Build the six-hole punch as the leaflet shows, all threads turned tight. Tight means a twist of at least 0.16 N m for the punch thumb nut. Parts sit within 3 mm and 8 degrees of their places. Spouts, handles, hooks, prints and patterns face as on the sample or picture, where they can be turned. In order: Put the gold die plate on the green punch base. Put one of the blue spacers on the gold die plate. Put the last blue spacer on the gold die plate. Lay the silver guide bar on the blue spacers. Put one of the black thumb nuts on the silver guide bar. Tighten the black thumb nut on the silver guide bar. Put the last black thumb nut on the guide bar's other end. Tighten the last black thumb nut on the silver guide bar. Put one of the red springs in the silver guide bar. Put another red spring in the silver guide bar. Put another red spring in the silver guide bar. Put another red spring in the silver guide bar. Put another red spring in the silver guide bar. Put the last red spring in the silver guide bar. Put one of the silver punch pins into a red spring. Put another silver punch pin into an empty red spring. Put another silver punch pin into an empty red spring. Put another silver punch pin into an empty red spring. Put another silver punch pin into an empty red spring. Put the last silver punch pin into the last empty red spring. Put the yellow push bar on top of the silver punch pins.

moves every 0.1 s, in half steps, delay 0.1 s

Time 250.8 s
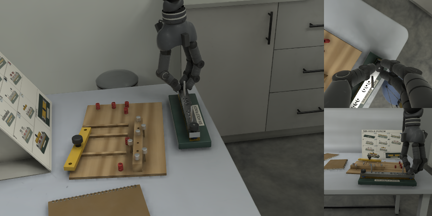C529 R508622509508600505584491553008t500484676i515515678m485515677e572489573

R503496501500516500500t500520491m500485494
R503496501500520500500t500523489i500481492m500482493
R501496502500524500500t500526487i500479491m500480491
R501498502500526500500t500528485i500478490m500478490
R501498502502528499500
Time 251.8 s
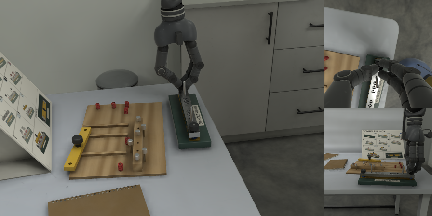C529 R508621510509600502597491521000t500492672i515511677m485512677e573492577

R503506501500510500500t500519490i500481491
R501506502502510499500
R501506502502510499500
R501506502500510500500
R501506502500510500500
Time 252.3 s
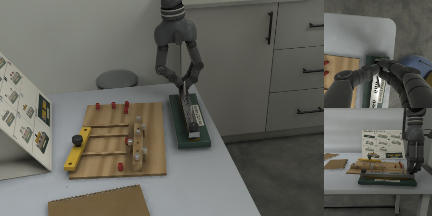C529 R508621510509600501599490513000t500492672i515511677m485512677e573493578

R503506501500510500500
R502506499500510500500
R500506500500512500500
R500506500502512499500
R500506500502510499500
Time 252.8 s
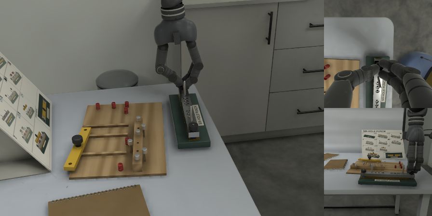C529 R508621510509600500599491505000t500492672i515511677m485512677e574494579

R502506499500510500500
R503506501500512500500
R503506501500510500500
R502506499500510500500
R500506500500510500500
